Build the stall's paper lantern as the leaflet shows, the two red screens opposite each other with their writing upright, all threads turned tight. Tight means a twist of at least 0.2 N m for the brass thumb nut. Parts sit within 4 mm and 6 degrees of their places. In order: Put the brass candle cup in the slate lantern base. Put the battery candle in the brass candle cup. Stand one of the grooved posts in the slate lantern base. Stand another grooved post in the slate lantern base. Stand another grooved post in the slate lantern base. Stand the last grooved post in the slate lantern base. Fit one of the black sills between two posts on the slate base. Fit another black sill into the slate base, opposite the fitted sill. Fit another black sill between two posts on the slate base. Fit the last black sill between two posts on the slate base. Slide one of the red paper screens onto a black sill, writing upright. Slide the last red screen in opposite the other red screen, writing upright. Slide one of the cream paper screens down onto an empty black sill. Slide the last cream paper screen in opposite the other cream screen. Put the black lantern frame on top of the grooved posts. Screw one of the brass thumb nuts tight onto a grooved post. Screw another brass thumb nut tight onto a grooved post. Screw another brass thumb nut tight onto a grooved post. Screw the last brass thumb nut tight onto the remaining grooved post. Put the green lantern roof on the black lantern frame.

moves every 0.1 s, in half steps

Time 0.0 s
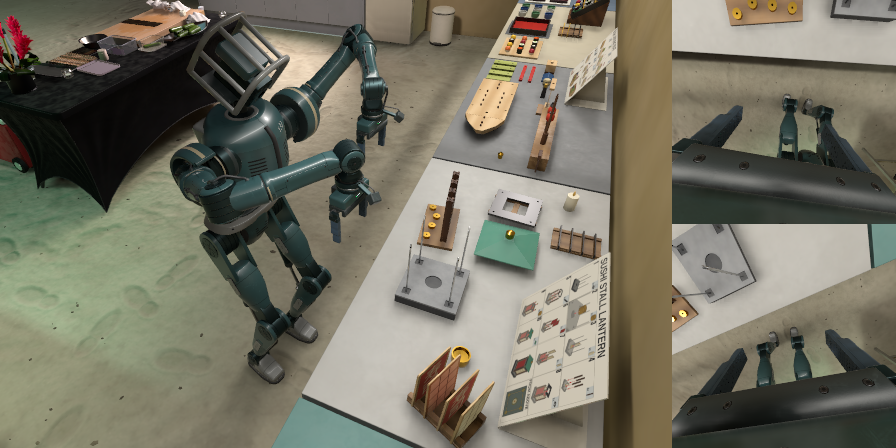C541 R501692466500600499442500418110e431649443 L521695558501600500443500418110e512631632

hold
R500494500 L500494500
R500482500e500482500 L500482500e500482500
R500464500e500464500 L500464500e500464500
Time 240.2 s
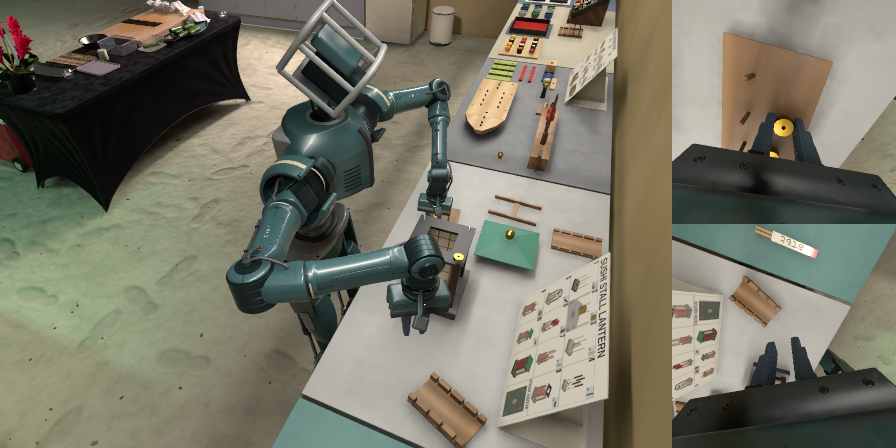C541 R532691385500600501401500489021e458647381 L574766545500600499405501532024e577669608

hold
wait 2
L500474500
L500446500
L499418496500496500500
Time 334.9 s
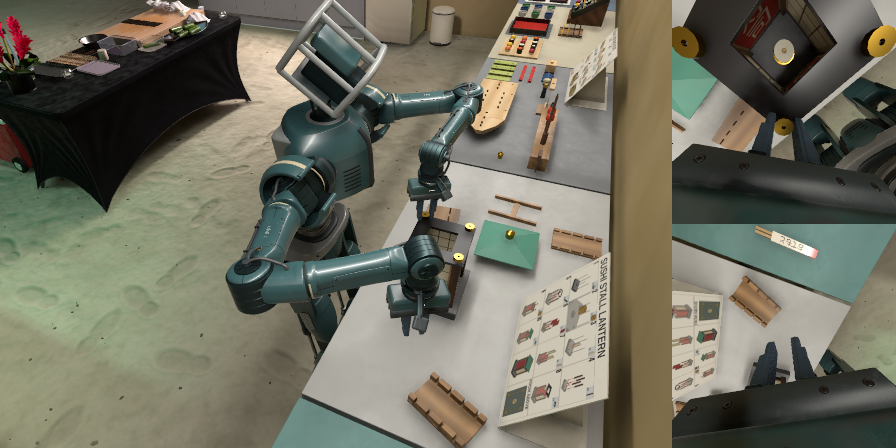C541 R532691385500600501401500489021e458647381 L557713498499600500400499499024e593653564

L504500503500620500500
L504500503500620500500
L504500503500622502500e501500506
L506500503500622502500
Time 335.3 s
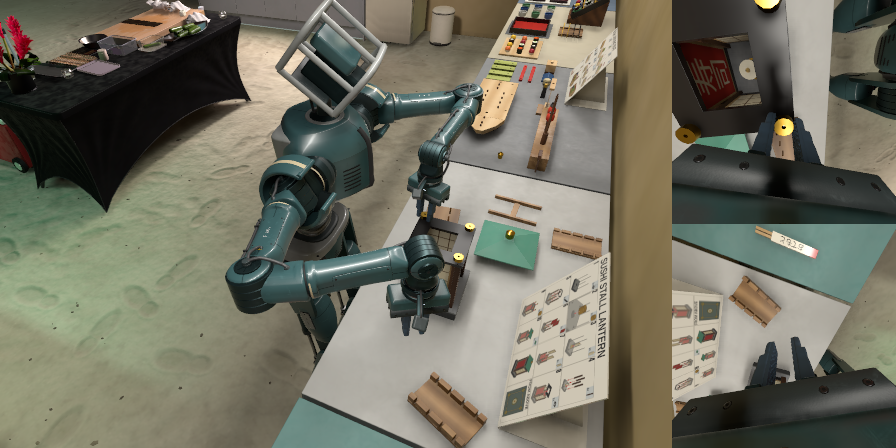C541 R532691385500600501401500489021e458647381 L556713498499600500436500577024e593654564

L506500503500620500500
L506500503500620500500
L506500501498622500500e498498500
L506500501498620500500
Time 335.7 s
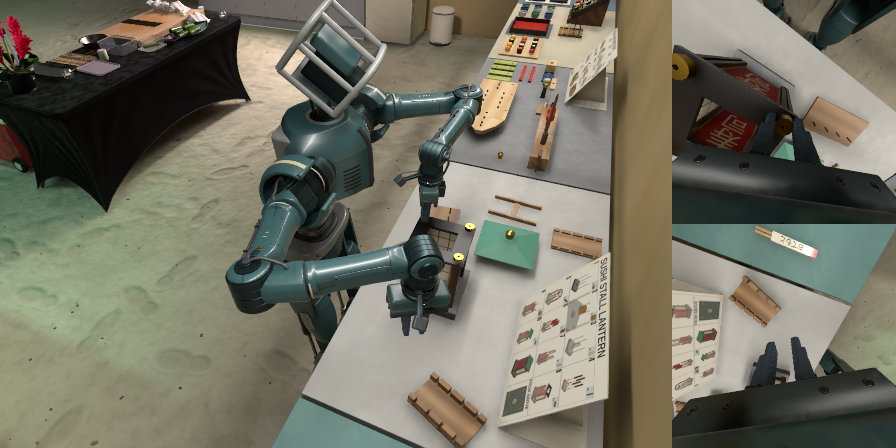C541 R532691385500600501401500489021e458647381 L556713498499600500520500598024e593654564

L506500501498620500500
L506500499498620500500
L506500499498620500500e500498502
L504500499498622502500
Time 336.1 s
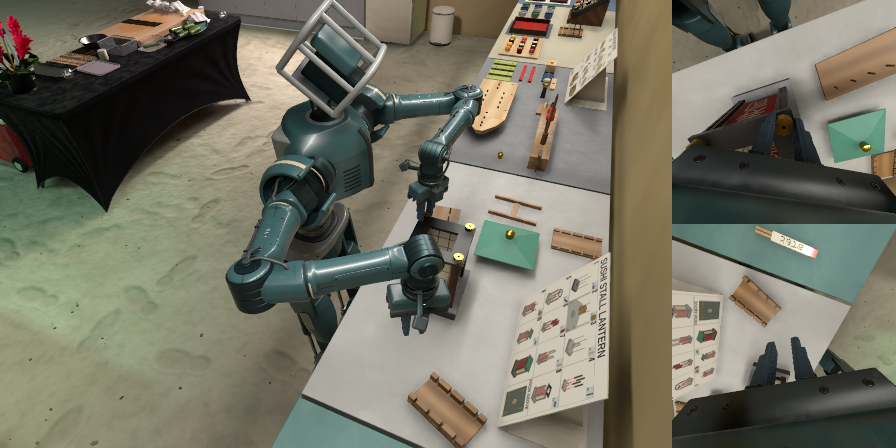C541 R532691385500600501401500489021e458647381 L556713499499600500588501547024e593655564

L504500499498622502500
L504500499498612502500
L502498498498572502500
hold
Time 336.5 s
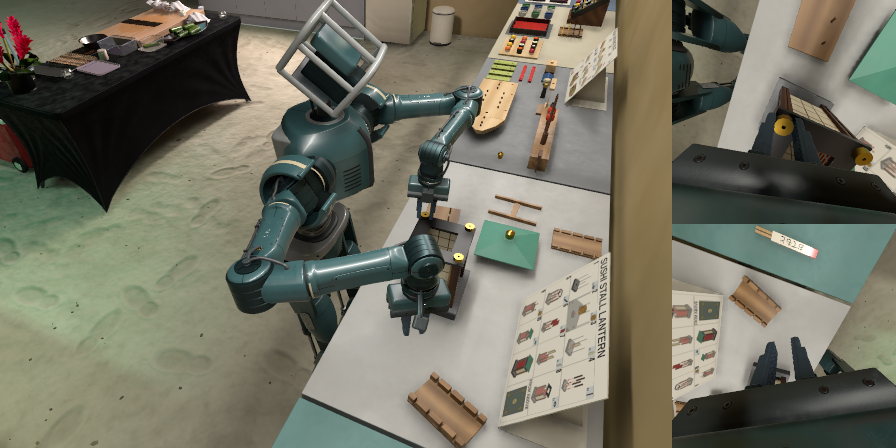C541 R532691385500600501401500489021e458647381 L557713499499600500597501475024e593656565

L502498498500504500500
hold
hold
L502498498500498500511
